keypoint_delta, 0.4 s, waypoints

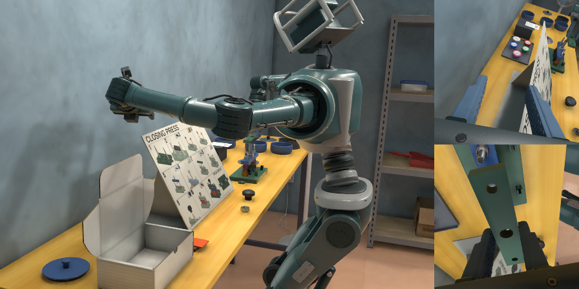R 149 373 1806, -12 94 -33, 94 0 -33, 30. L -212 232 1369, 12 42 90, 99 1 -13, 48. Base. Camera 544, 1 22 97, 100 -3 0

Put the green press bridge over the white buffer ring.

R493517513529500490473499510 B500500500
